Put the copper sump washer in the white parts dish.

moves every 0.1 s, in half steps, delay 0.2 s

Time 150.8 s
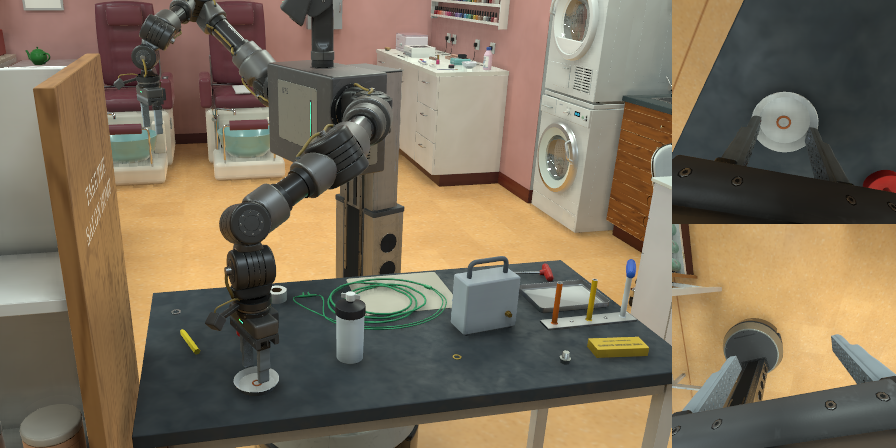C522 R356613733500600500446500584110e383521786 L459678508500600500445500584060e496586551

L501428502
L501448502
L500472500
L499490498
hold
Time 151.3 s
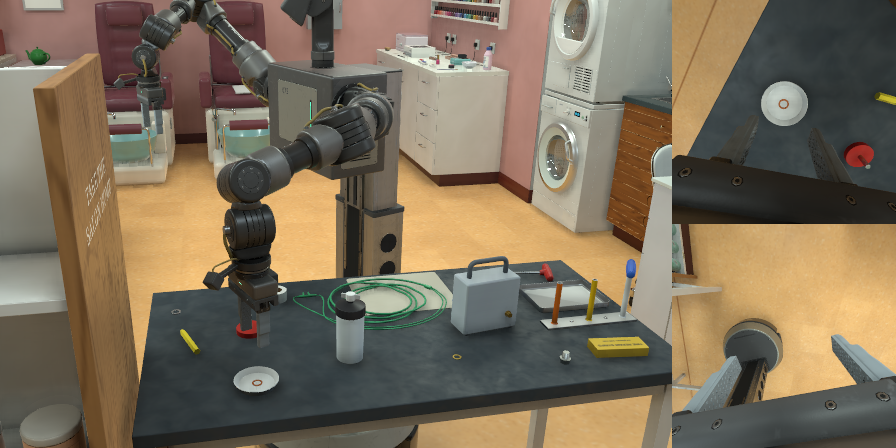C522 R356613733500600500446500584110e383521786 L459660508500600500445500584060e500575550

hold
hold
hold
hold
hold
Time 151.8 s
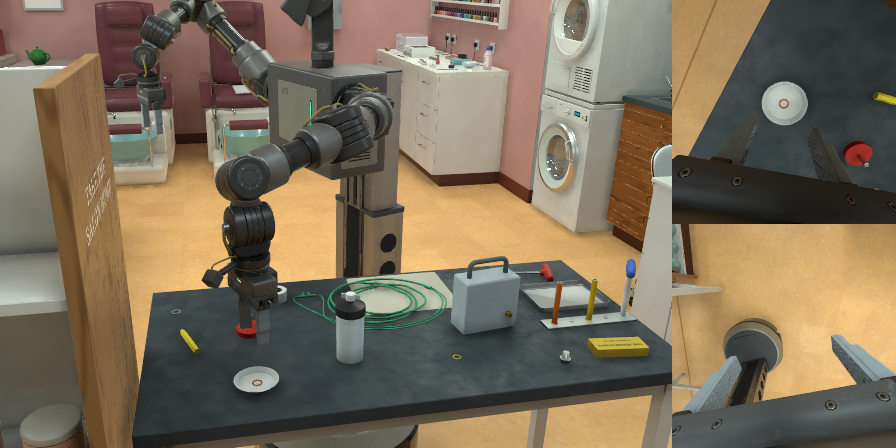C522 R356613733500600500446500584110e383521786 L459659508500600500445500584060e499574551

hold
hold
hold
hold
hold
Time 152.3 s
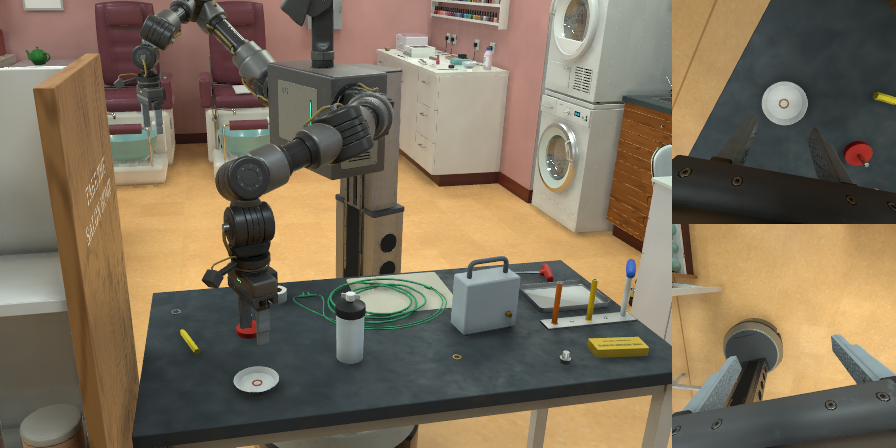C522 R356613733500600500446500584110e383521786 L459659508500600500445500584060e499574551

done
